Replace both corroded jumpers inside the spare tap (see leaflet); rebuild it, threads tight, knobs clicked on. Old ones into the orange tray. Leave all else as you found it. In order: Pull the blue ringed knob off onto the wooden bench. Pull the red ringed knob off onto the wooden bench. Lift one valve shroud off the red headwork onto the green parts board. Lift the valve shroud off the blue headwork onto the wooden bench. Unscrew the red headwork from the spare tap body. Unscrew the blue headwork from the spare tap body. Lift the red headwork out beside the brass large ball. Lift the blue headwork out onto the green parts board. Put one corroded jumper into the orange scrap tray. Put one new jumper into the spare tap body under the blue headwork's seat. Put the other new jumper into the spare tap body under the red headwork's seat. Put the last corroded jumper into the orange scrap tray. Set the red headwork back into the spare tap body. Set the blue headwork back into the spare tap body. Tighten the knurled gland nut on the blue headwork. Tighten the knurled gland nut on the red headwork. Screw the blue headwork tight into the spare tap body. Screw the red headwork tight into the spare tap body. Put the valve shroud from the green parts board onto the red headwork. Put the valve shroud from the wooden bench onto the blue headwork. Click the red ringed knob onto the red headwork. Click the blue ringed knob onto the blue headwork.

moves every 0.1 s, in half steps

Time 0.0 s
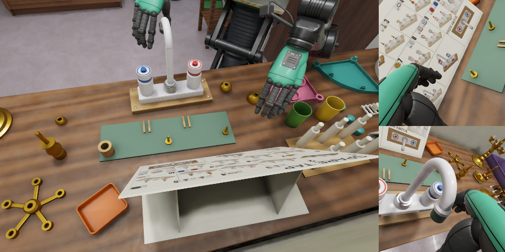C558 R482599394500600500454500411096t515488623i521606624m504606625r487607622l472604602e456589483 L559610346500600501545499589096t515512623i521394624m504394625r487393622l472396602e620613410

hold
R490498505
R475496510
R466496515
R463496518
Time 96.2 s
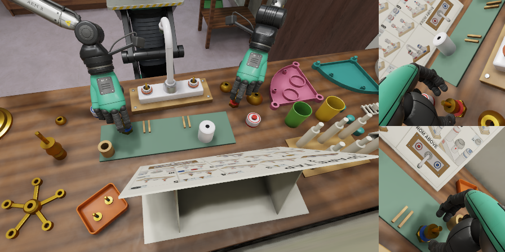C558 R460626334500600500532500405040t515520624i523575625m506574625r490540566l478539560e378541378 L545629364500600500537500593040t515480624i523426626m506426625r490460566l479461560e592555459

R500536500i500498500m500499500 L502536501t500495499m500503499
R500516500498498499500t501508498i500496499m500496499r500500498l501500498 L499516502498498499500t500498500i500502500m500502500
R499502502498500499500t500504500i500496500m500496500r499500500l501500500 L500502500498500499500t500496500i500506500m500505500
R499500502500504500500t500503500i500496500m500496500r500500501 L500500500500504500500
Ri500497501m500497501r500500501l500500501 Lt500496500i500506500m500505500
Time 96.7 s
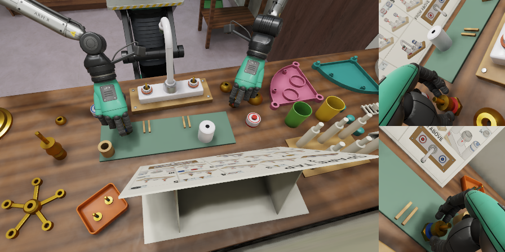C558 R460631334500600500531500405028t515526624i523569625m506570625r490540566l479539559e379544378 L545634364500600500538500593028t515475624i523433626m506432625r490460566l479461560e592556457

Rt500502500i500496500m500496500 Lt500496500i500506500m500505500
Rt500503500i500495500m500496500 Lt500496500i500506500m500505500
R500498500i500494500m500495500 Lt500501500i500506500m500505500
Rt500498500i500495500m500496500 Li500501499m500505500
Ri500499500m500495500 Lt500492498i499504498m500502499r500500499l500500499
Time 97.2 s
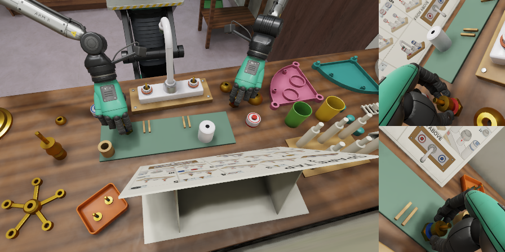C558 R460631334500600500531500405022t515527624i524564626m506564625r490540566l479539560e379544378 L545634364500600500538500592022t515474625i524438626m506438626r490460566l479461560e592556457

Rt500504499i500497499m500499499 Lt501482496i499506498m500504498r500500497l500500497
Rt501514497i499495498m500497498r500500498l500500498 Lt502479494i499508498m500505497l501500497
Rt501517496i499493498m500497498r500500497l501500497 Lt501485496i499507498m500505497r500500497
Ri499493498m500495498r500500497 L500494500i499509497m500506497r500500497l501499498
Ri499492498m500494498r500500497l501501497 L500486500l501499498
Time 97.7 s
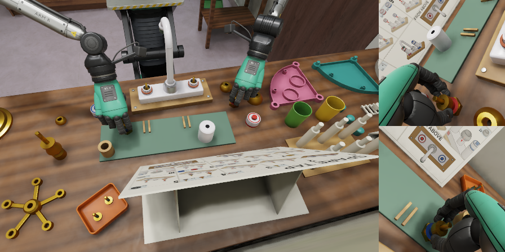C558 R460632334500600500531500405019t515529624i524562626m506563625r490540563l479539557e379544378 L545633364500600500538500592018t515471624i524438626m506437625r491460562l479460556e592556457

R500494500r500500497 L496472502500502500500r499500497l500500498
R500482500i499491497r500500497l500500498e499486502 L489458504500506500500r499500497l500500498
R500460500500494500500t501514496r500500497l500500498e488474508 L479454506500510500500t501485496m499507497l500500498
R498436499500478500500t501515496m500493497l500501498e477460517 L469462508500514500500t502483495i498510497m499508497r500499498l500499498
R497420500500458500500t502516495i498492497r500501497l500501498 L460470510500520500500t502481495m499509497r500499498l500499498
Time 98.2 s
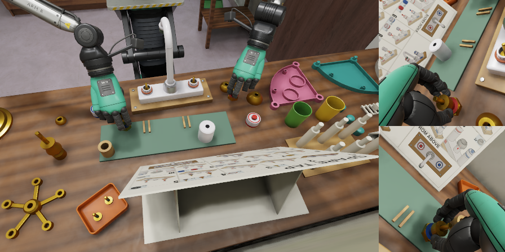C558 R460624334500600500537500407019t515528624i524561625m506563625r490540559l479540553e377539379 L541624365500600500544500590018t515471624i525439625m506438625r490460558l479460553e592554459

R496422510500438500500t502518495i498491497m500492497l500501498e454470534 L455474512500522500500t502480494i497511497
R497436521502426501500t502519494e451486534 L451476513500524500500r500499499l500499499
R499450531503422500500i498490497r500501499l500501499 L454478513500526500500t502481494m500509496
R501464538501422498500 L456478514500528500500t502483494i498511496m501508496r500498499
R503472542501420498500 L456476514500530500500t502484495i499510496
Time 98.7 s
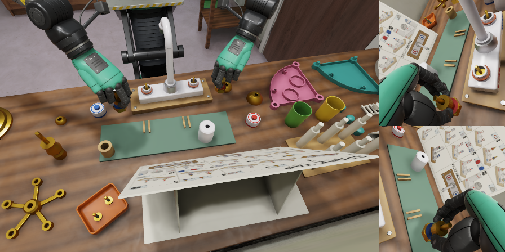C558 R460608340499600500585500447018t515529624i524561625m507563625r490541557l478542551e366535387 L529618369500600500564500577018t516471624i524438626m506438625r490458556l478458551e592554456

R506478545503420500500m499491496r499501499 L456474514500528500500t501485495m500507497
R507484546503418500500 L457472513502526501500t501481494i498510497
R507488546503418500500 L460468513502524501500t501480494m499508497
R509490545503418500500e524516479 L460468513500522500500i498510497m500508497
R513492543503418500500e535512472 L457470513500522500500i498511496e496490478
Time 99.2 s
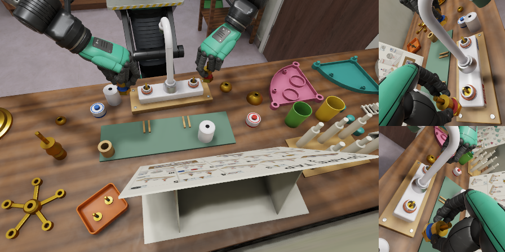C558 R461604351500600499599501517018t515529624i524561625m506563625r490542556l478542551e367540385 L518611372500600500580500560018t516471624i524439626m506438625r490457556l478458551e591553451

R514496542503418500500e543512469 L455474512500522500500e492490469
R515496540503418500500e550508467 L460484510500520500500
R517498536502418501500 L471508509502514501500
R518498531502418501500 L485520505502508501500
R520500528502420501500e576506465 L496516502500504500500
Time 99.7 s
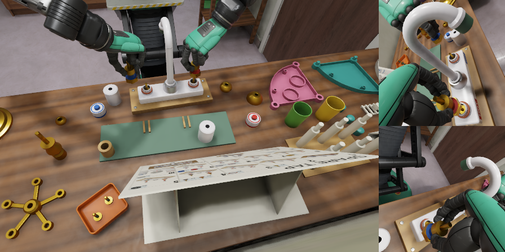C558 R465603361500600499561500579018t515529624i524561625m506563625r490542556l478542551e381543377 L510610375500600501588499548018t515471624i524439626m506438625r490457556l478458551e589552445

R521502524502420501500e580502469
R523502520502420501500e585500473
R522506514502420501500e585504479
R522514508500420500500e585498484
R520520504500426500500e581498489
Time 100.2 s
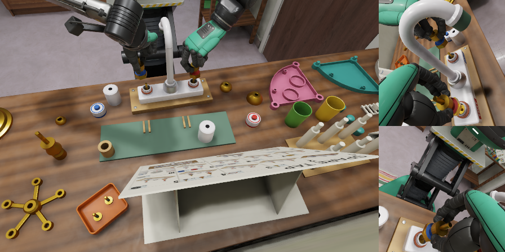C558 R471605365500600500493500600018t515529624i524561625m506563625r490542556l478542551e402543371 L510611374501600500588500547018t515471624i524439626m506438625r490457556l478458551e589553445

R514528502499442502500e561504495
R507528501499462502500
R501516498500482500500
R500504500500494500500
hold
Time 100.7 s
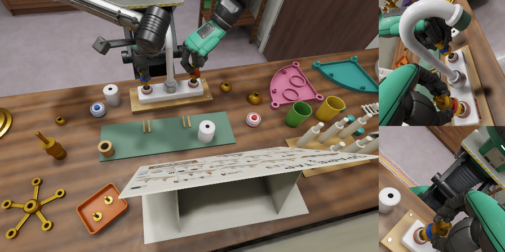C558 R473610365500600500463500593018t515529624i524561625m506563625r490542556l478542551e411544370 L510611374500600500588500547018t515471624i524439626m506438625r490457556l478458551e589553445

hold
R500512500 L500512500502500504500
R500526500 L500524500505500507500
R499532502t503518494i498489496r500501500 L500530500
R500528500 L499526502
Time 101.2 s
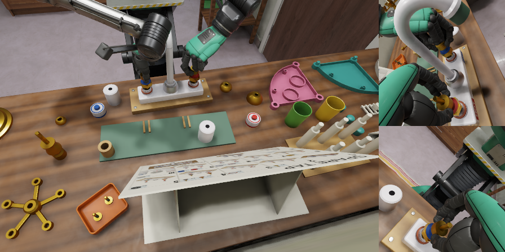C558 R473615366500600500463500593018t516529624i524561625m506563625r490542556l478542551e412547370 L509615374497600502588501547018t515471624i524439626m506438625r490457556l478458551e589554445

R500522500 L499522502
R499518502500506500500 L499516502500506500500
R499510502498538499500e476502500 L500508500497540497500
R500504500498572499500e448500502 L499502502494578495500
R500502500500592500500t501519494i498490497m500493498 L499502502494598495500
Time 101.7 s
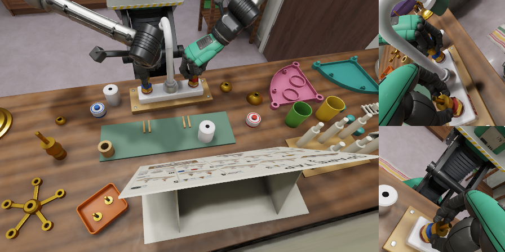C558 R473618365500600499487501599018t517529624i524560625m506562624r490543556l478542551e407548370 L509618374500600501598500521018t516471624i524439626m506438625r490457556l478458551e587556440

R500502500501596498500e421502511 L500502500498602499500e464512429
R500502500500596497500 L500502500500602500500
R500502500498596499500e418492521 L500502500500604500500
R498502499500596500500 L502502501501604498500
R500502497501596498500e425482528 L502502501500604497500e441498427
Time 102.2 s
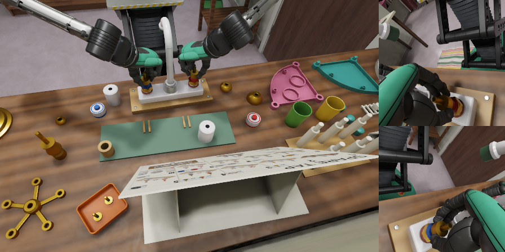C558 R473618365499600500567501575018t516529624i524560625m506562625r490543556l478542551e386547374 L509618375499600500575500434018t516471624i524439625m506438625r490457556l478458551e576559421

R500502497498596499500 L502504501500602497500
R498502499498594499500t502514496i498493497m500494497e448460529 L502504501500602497500t501485496i499508498m500506498
R500502497498586499500t500505499i499497499m500498499 L502504501500604497500t500495499i500503499m500502499e444484451
R500502497498574499500t500499500i500501500m500501500 L502504501500598497500t500501500i500499500m500499500e450460457
R498500499498548499500t500499500 L502504501500564497500i500498500m500498500e467458471
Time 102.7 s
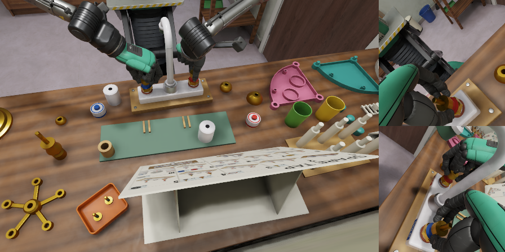C558 R473618365499600500599501512019t516528624i525561625m506563625r490543556l478542551e376537380 L510618375499600500502500400019t516473625i524439625m506439625r490457556l478458551e562555407

R500500500500522500500t500498500i500501500m500502500e493496505 L501502498500530497500t499501499i500497500m500497500
R500500500500508500500t500498500i500501500m500502500 Li500497500m500497500e494486495
R500500500500498500500t500494500i500507500m500505500r500499501l500499501 L500500500500496500500t499504500i500493500m500494500r500501501l500501501
R498498499500472500500t500493500i500512499m500507500r500498504l500500503e494538498 L500498500500462500500t499507500i500491500m500492500r500503503l500500503
R500498500500444500500t500496500i499509499r500499503l500499504 L500498500500424500500t499505500r500502506l501502505
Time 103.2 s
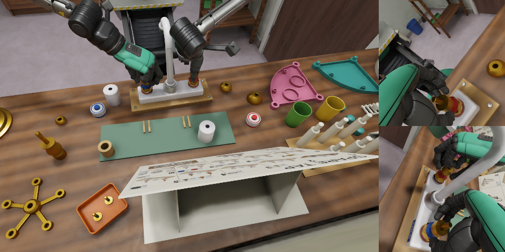C558 R473618365499600500600501504032t516522624i525569625m506569625r490542558l478541552e374539381 L510619375500600500491500400032t516478624i524431625m506431625r490459557l478459552e561551406

R499500502500418500500i499504500r500499506l501497504 L500498500500404500500t500502500r500501504l500501503
R502500501500404500500r500499505l501498504 L500498500502400501500m500498501r500500503l501502504
R502500501503396500500t499500501r500499505l501499504e565532469 L501498498502400501500t500499500r500500502
R502498501503394500500i500499500r500500502 L500498500502398501500r500500502l501501503
R502498501502392501500r500500502e591512468 L500496500499396502500r500500502
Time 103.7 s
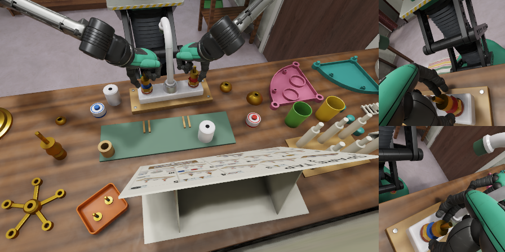C558 R473618365500600500571500571037t515521624i524573625m506572625r490540565l479539558e386550374 L510618374501600500565500424037t515479624i524427625m506427626r490460563l479461558e574554419

R500500503502392501500 L500498503499396502500r500500502
R502498501499392502500e595500479 L500498500499396502500r500500502l500500501e553490579
R500500503499392502500t500503499i500499500m500499500e594486487 L500498500500396503500t500499500i499502500m500502500
R499500502499392502500t500509499i500493500m500493500 L500496500500398503500t500493500i499508500m500508500
R500498500500396503500t500511500i500489500m500489500e579486498 L499496502499404502500t500489500i500511500m500511500
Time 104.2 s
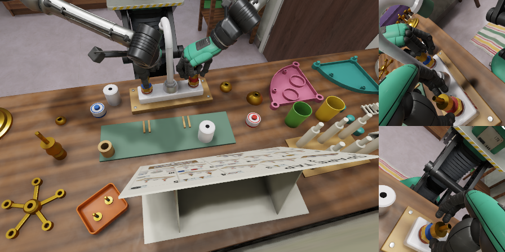C558 R473618366501600500472500596032t515524624i524571625m506570625r490540566l479539559e409549370 L510618374501600501599499516033t515477624i523430625m506430626r490460566l479461560e587551437

R500500500499424504500t501504500i499499500m500499500r500500499 L496496502499430502500t500496500i500502500m500502499
R500500500497462503500t501509498i499499499m500500499r500500497l500501498 L496496502497466503500t500501500i500501500m500502499
Rt501516494i499498498m500498497l501500497 L497498500499488502500t500499499i500502499m500502499
Rt501518494i499494498m500495497r500500497l501500497 L497500500500498500500t501490498i499507499m500507499r500500499l500499499
R497498500499528502500t501519494i499493498m500493498r500500497l501501498 L500500500498526499500t501483495i499510497m500509497r500500497l501500497
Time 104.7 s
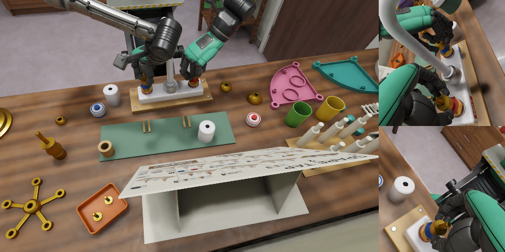C558 R474618366501600501441500580021t516529624i523565624m506564623r490540563l479539557e416548370 L509618374500600500588500547022t515473624i524436625m506436625r490460566l479461560e589550443

R497498503499568502500r500500497l501500498e460502500 L502498501498562499500t502480494i499509497m500509497l501500497
R496500502497596500500m500497500r500500497l500500498 L499500502498588499500i499509497r500500497l501500497
R496500502497604500500t503518495l500500498e421500505 L499500502500600500500t500483495i498510497r500500497l501500497
R496500502500608500500t505518494i500495499r500501497l500500498 L499500502500604500500
R496500502500608500500l500501498e406496516 L500500503500604500500r500500497l500500498e452506421
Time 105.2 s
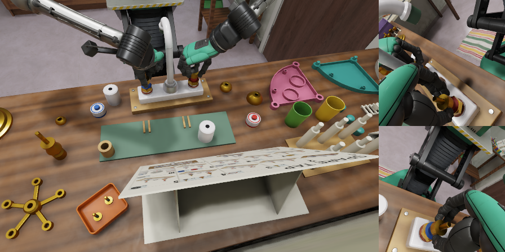C558 R474618365500600500514500599018t513530624i523564624m506562623r490540559l479540553e401549371 L509618374500600500597500475018t516471624i524438625m507438625r491460561l480461555e583553430

R496500502500608500500m499497499r500501498 L500500503500604500500
R496500502500608500500t506518495m499496499r500501498l500501499e406484529 L500500503500604497500r500499497l500499498
R497500503498610499500 L500500503500604497500
R499500504498610499500t505516495e424466535 L500500503500604497500i499509497e436494439
R500498506498600499500t502507498i499496499m500498499 L502502501500600497500t500492498i500504499m500504499r499500500
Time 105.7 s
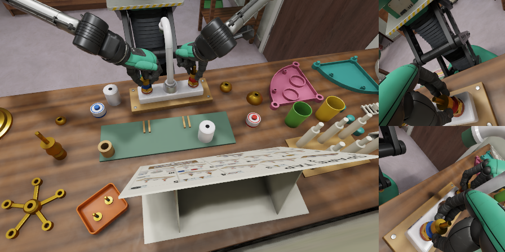C558 R473618364499600500590501544018t514531623i524565624m505563624r490541556l478541551e379545378 L510618374499600500537500407018t516471624i523438625m507438625r491459557l479460552e568554412

R502498504498586499500t499499500i500499500m501500500r500500501 L502502501498596499500t500499500i500499500m500499500r500501501l500501501e450488459
R502498504498566499500i500501500m500501500 L503502503498580499500t500501500m500499500
R502498504500540497500t500499500i500502500m500502500 L503502503500548497500t500501500i499498500m500498500
R502498501501518498500t501499500i500503500m500502500 L502502501501518498500t500501500i500497500m500498500
R500498500500506500500t501497500i500504500m500503500 L500500500501506498500t500502499i500496500m500497500
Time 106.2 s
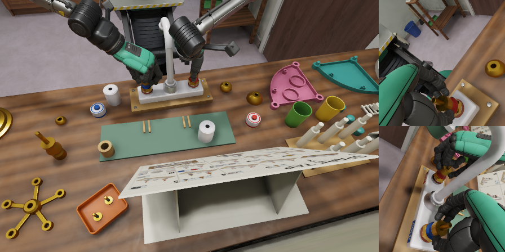C558 R473618365500600500600500497023t512528624i524567624m506565624r490541557l478541552e374537381 L510618375500600500481500402024t516474624i523436625m507436625r491461558l479461553e560552406

R500498500500492500500t502493500i500505501m500506501r500499503l501498502 L500500500500488500500t499507499i500492500m500492500r500500502l500500503
R502500501500464500500m500506501r500497503l500498505e495534496 L500498500500452500500t499507500m500492500r499499505
R500500500500438500500r500499506 L500498500500420500500t499504500r499500505l500501503
R500500500500414500500i500501500l500500503 L498500499500402500500t500500501r500500503l500500502e546504538
R500500500500400500500i500501500m501501501r500500503l501500502 L498500499500398500500r500500502
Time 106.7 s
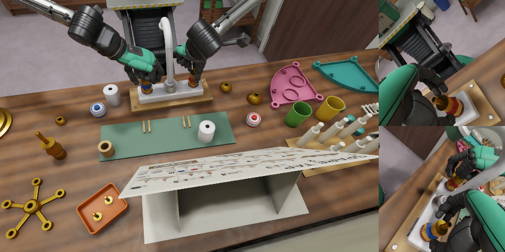C558 R473618365499600500594501535036t514521624i524572625m506572625r490540563l478539556e377545379 L509619375500600500529500404038t515480624i523428625m507427625r490460563l478462557e566554411

R502500501501394498500r500500502 L501498498500396500500r500500502l501500502
R500500503503392500500l500500502e583522466 L502498501500396503500e564500567
R500500503502390501500t501500501r500501501 L500498500500394503500
R500500503499390502500r500501501e600502473 L499498502500394503500r500499501l500499501
R502500501499392502500l500500501 L499496502499396502500
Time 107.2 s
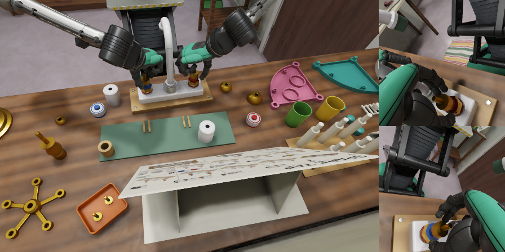C558 R473619366501600500523499597037t515521625i524572625m507573626r491540565l478539559e397550371 L509619374501600501594499467037t515480625i523428625m507427625r490460565l479461559e581554427

R502498501499392502500t500503500i500497500m500496500e596486488 L499496502499398502500t500496500i500502500m500503500
R500500503499394504500t500509500i500491500m500490500 L499498502499400502500t500490500i500508500m500509500
R500498500497404503500t500503499i500499500m500499499e572482499 L497496500499410504500t500496499i501503500m500503500e525480554
R498500499499438502500t500509498i499497499m499497498r500500499l501500499 L496496502499444504500t500493498i500502499m500502499r500500499l500500499
Rt501515496i499495499m499496498r500500497l501500497 Lt501487497i499505499m499505498r500500497l500500497
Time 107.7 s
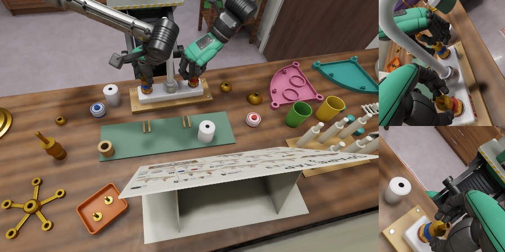C558 R474618366501600501444500583027t515526624i524568625m506568625r491540565l479539559e415548370 L509618374500600500590500543026t516473624i524432625m507432625r490459566l479461559e589550442

R498500499t501520495i499491498m499491498 Lt501480494i499510498m499510497l501500497
Rm500494498r500500497l501500497 Lt502481495r500500497
R497500503499506502500t502519494i499493498m500495498r499500497l501501497 L497498500498506499500t501481494r500500497l501499498
R497500503499538502500i499492498 L497498500498536499500l500500498
R497500503499576502500r500500497l500500498e453504499 L498500499498572499500r500500497l500500498e485526466
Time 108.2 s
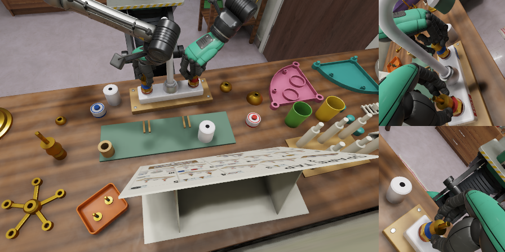C558 R474618366500600500451500587018t515529624i523564625m506561623r490540561l479540554e414548370 L510618375500600500593500536018t516469624i524436624m506437624r490460561l479460555e588550441

R495500503500600500500t502519494m500496499l500500498 L497500500498598499500r500500497l500500498
R496500502498614499500r500501497l500500498e408502508 L497500500500612500500t501483494l500499498
R494500500500622500500t505520494l500501498 L497500500500622500500i499507498r500499497l500499498
R494500500500624500500e392492523 L496500502500624500500e436508407
R496502502500624500500 L497500503500626500500
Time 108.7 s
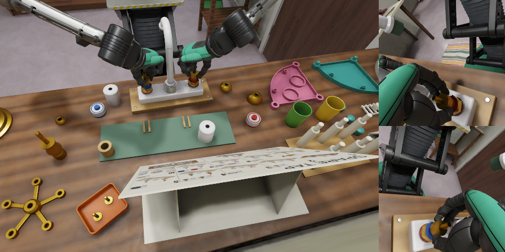C558 R473618365500600500547500588018t512530624i524563625m506562624r490541557l479540552e392548372 L510618374500600499582500442018t516469623i524436625m506436624r490459557l478459552e577555423

R496500502498624499500t506518494m500494498r500501499l500501499e403474538 L497500503501626498500t500483495r499499499l500499499e425490419
R497500503498614499500t503509498i499496499m500497499l500501500 L497500503501614498500t500492498i499503499m500503499r500499500
R497500503500594497500t499499500i500499500m500499500r500500501l500499500 L499500504501596498500t501500500i500499500m500500501r500500501l500500501e446484453
R500498503500580497500t499498500i500500499m500501500r500499501l500499501e470448522 L500502506500582500500t500501500m500499500r500501501l500501501
R500498503500566500500t500498500i500501500m500501500 L500502503500570500500t500500499i500498500m500498500
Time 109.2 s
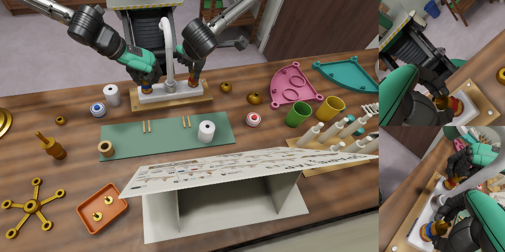C558 R473618365500600500597500522020t512529624i524565625m506563624r490541557l478540551e375539380 L510618374500600500509500400021t517472624i523436624m506436624r490458557l478459552e563553408

R500498503500542500500t501498500i500502500m500502500 L500500503501544498500t499500499i500497500m500497499
R500498503500520500500t501497500i500502500m500502500 L499500502501520498500t499501499i500497500m500497500
Rt502493500i500506500m500507500r500500502l501500502e496504502 L499498502500508500500t498505501i500495501m500494501r500500502l501501502
R500498500498494499500r500499504l501500503 L499498502500494500500t498506501i500495501m500495501r500501504l501501504
R500500500500468500500i500505501m500505501l500499503e493542496 L500498500500456500500m501496501l500501503
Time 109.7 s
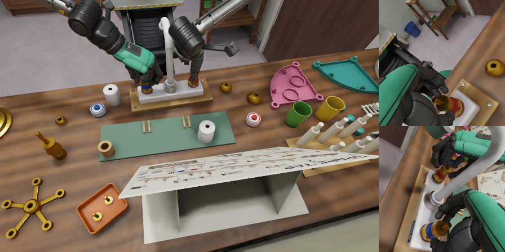C558 R473618365500600500600500498034t514522624i524570625m506570624r490540560l479540554e375536381 L510618375500600500483500401033t516477624i523430625m506430625r490460560l479460554e560553406

R500500500500440500500t501499501l500499505 L498500499500422500500t499502500i500498500r500502503l500500502
R500502500500416500500m500501501r500500502 L498500499500404500500m500498500r500500502l500500502e546506538
R500500500500400500500t501500500r500500502l501500503 L500500500502398501500i500499500m500499500r500500502
R502498501503394500500r500500502e569530467 L501498498500396503500r500500502e561500558
R500500503503392500500r500500502l500500501 L502498501500394503500r500500502l500500502
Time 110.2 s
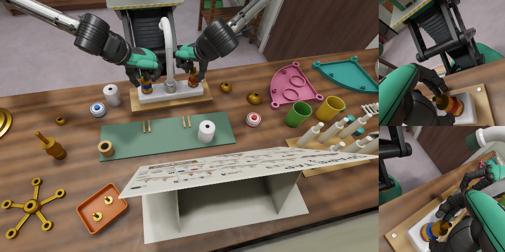C558 R473618365500600500575500566037t515521624i524573626m506573625r490540563l479539559e383548376 L509619374501600500561500420037t515479624i523427625m506427625r490461564l478461557e572554416

R502500501500392500500r500500502l500500501e590510470 L502496501500394503500
R500500503499392502500 L500498500500396503500r500499501
R500498503500392503500r500500501e597500481 L500498500499396502500r500499501l501500501e549488577
R500500500500392503500t500502501i500496500m500497500e596490488 L500498500499396502500t500497500i500503500m500502500
R501502498499394502500t500508501i500490500m500491500e590484494 L499498502500400503500t500492500i500508500m500508500
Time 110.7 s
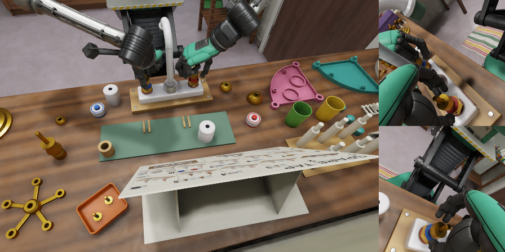C558 R473618366501600501487499599036t515521624i524572626m506572625r491540565l479539560e406549370 L510619374501600500600499503036t515479624i523428625m506428625r490460566l479461560e586552435

R500502497497400503500t500511500i500494500m500490500 L499498502500410503500t500497500i500503500m500503500
R498502499497430503500t500506500i500493500m500494500 L499496502499440502500t501493499i500503499m500503499r500500499l500500499
R498502499497466503500t500503499i500498499m500500499 L497496500499472502500t500498500i500504500m500503500r500500501l500501500
R498502499499490502500t500509497i499495498m500499498r500501499l500500499 L497498500t500497500m500504500
R498500499499504502500t501516495i499493497m500495497r500500497l501500497 L497500500499502502500t500502500r500500501
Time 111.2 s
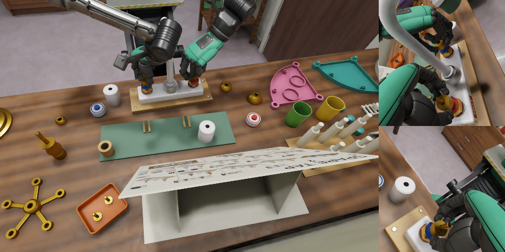C558 R473619366500600501440500580021t515527625i524563625m506564624r491540565l479539560e416548370 L509618374500600501588500547023t515473624i524436625m506435625r490460566l479461560e589550443

R499500502499538502500t502521493i498491497m500493497e479494500 L500500500498532499500t500498500i500501500m500501500
R497498503497578500500t502519494r500500497l501500497 L502500501498568499500t501490498i499504499m500503499r500500498l500499499
R497498503498602499500t502520494i498491498r500500497l500500497e428504501 L499500502498592499500t501483495i499507497m500506497r500500497l501500497
R499498502500608500500m500494498 L497500500500602500500t501482494i499510497m500508497r500500497l501500497
R497498500500608500500t504519494r499500497l500500498e411498510 L497500503500606500500t501482494i499511497m500508497r500500497l501500497e456510422
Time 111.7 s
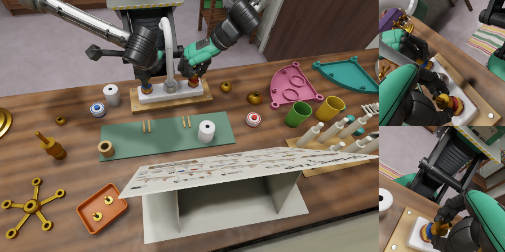C558 R473619365499600500501500600018t513529624i523562625m506562624r491540560l479539555e404548370 L510619374500600500599500489018t516470624i524436625m506437624r490460564l479461557e584553433

R497500500498608499500i499492497l500501498 L497498503500606500500r500500497l501500497
R497500500498608499500e404488525 L497500503501604498500r500500497
R497498500500608497500t505519494r500501498l500501498 L499500502501604498500i498509497r500500497l500500498
R498498499498608499500e417474534 L500500503500606497500e436496433
R500498500498608499500t504515496i499493498m499494498 L500500503500604497500t501485496i499507498m499505498r500500498l500500499
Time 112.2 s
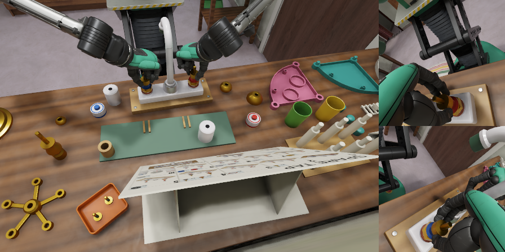C558 R473619365499600500583501556018t514530624i524562625m506563624r490541557l478540552e382545376 L510618374499600500549500413018t515470624i524437625m507438624r491460560l479461554e570554414

R500496500498596499500t501505499i499497499m500497499r500500501l500500501e454452529 L500500503500600497500t500494498i500503499m500502499r499500500e443490453
R500496500498582499500t499499500i499500500m501500500r500499501 L502502504500594497500t500501500i501500500m500499500r500500501l501500501
R500496500498558499500t500499500i500501500m500501500 L502502504500572497500i500499500
R499496502500532497500t500498500i500501500m500502500 L502502501500538497500t500501500i500498500m500498500
R500498500498512499500t500498500i500502500m500502500 L500500500498514499500t499501500i500497500m500497500
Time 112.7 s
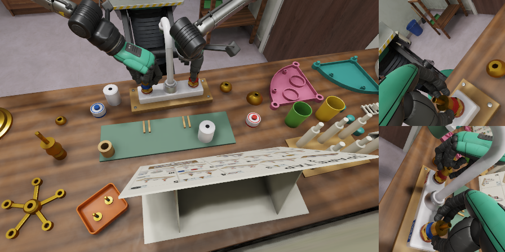C558 R473618365500600501600500497022t513528624i524564625m506565625r490540558l478540553e375535381 L510619375500600500483500402023t516474624i524436625m506436624r491460560l480461554e560553406

Rt500495500i500505500m500505500r500500501e493506502 Lt499503499i500493500m500494500r500500501l500500501
R502500501499484502500t501494500i500508500m500507500r500500502l501499502e491534498 L502500501500476500500t499506500i500492500m500493501r500500502l500500503e509496505
R499500502500454500500r500501505l501498503 L500500500500438500500m500494501
R499500502500428500500l501498503 L501500498500410500500t500503500r499500502l500500503
R500498500501410498500t501499500m500501501r500500504l501499503 L501498498500400500500r499500502e553508543
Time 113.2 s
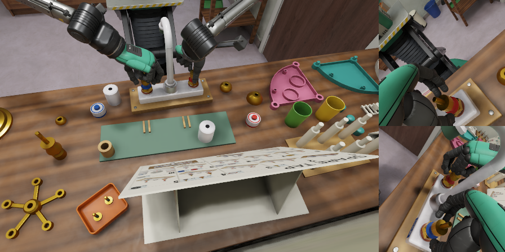C558 R473618365499600499597501525036t514522624i524573625m506572625r490540562l479538556e375543380 L509619375500600500518500402037t515479624i524428625m506428625r491460563l479461557e565554409

R502500501503398500500l500500502 L500498500502398501500m500499500r500500502l500500502
R502500501503394500500r500500502 L500498500502398501500r500500502e559498557
R502500501502392501500r500500502l500500501e587518467 L500498500502396501500
R502498501500392500500l500500501 L500498500499394502500r500499501
R500498503500392503500e596502478 L502498501499394502500
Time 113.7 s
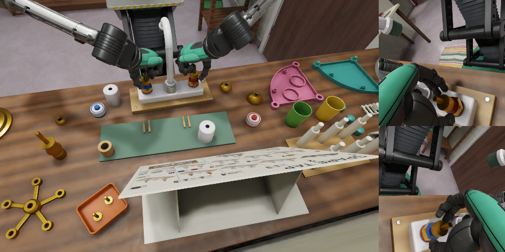C558 R473618365501600500546500589037t515521624i524573625m506573626r490540566l479538558e394550372 L509619374501600501585500447037t515479624i524427625m506427625r490460565l479461559e579553425

R500500503500392503500l500501501 L502498501499396502500
R502500501499392502500t500504500i500495500m500494500e594484489 L500496500499398502500t500496500i500505500m500505500
R501502498499392502500t500510500i500490500m500489500 L500498500499400502500t500491500i500510500m500510500
R500500497497410503500t500503500i499499500m500498499e564484500 L499498502500420503500t500489500i500510500m500510500
R498500499499452504500t501509498i499496499m500496498r500501498l500500499 L496496502499458504500t500498500i499501500m500501500
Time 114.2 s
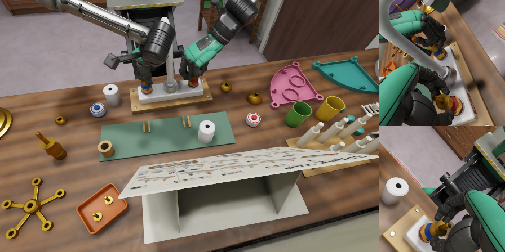C558 R473619366501600501448500585024t515526624i524566625m506565625r490540566l479539559e414548370 L510619374501600501592499540022t515472624i524436625m506435625r490460566l479461559e588551441

Rt501515496i499495498m500495497r500500497l501500497 Lt501494499i499502499m500502499r500500499l500500499
R498500499499498502500t502519495i499491498m499492498r500500497 Lt502486496i499506498m500506497r500500497l500500497
R497500500t502517495m499495498r500500497l501501497 Lt502482494i499508497m499508496l501500497
Rt502518495i499493499m500494498r500500497 Lm499506497r500500497
R497500503500518500500i499493498m500493498r500500497l500500498 L500498500498516499500t501482495i499508498m500508498r500500497l501499498
